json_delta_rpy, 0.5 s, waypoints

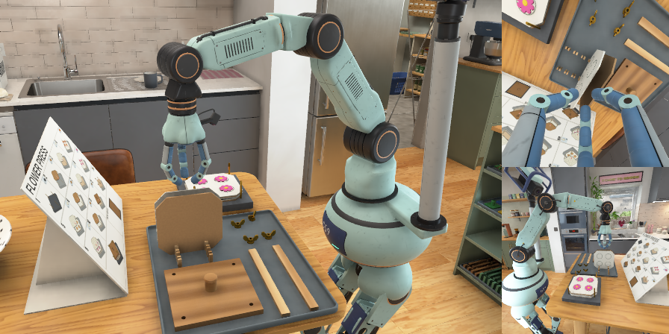R 536 140 1141, -1 0 -100, 1 100 0, 24, tips 0 -20 147, 17 10 147, -17 10 147. Base. Camera 654 996 1545, -28 -87 -40, -96 29 2

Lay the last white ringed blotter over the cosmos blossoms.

{"arm": {"position": {"x": -2.3, "y": -1.8, "z": -37.3}, "rotation": {"roll": 0.0, "pitch": 0.0, "yaw": 0.5}, "grip": 0.09, "thumb": {"thumb_x": 0.0, "thumb_y": 5.0, "thumb_z": 0.0}, "index": {"index_x": -4.0, "index_y": -2.0, "index_z": 0.0}, "middle": {"middle_x": 5.4, "middle_y": -3.3, "middle_z": 0.0}}, "base": {"forward": -0.2, "left": -0.1, "turn_left": 0.0}}
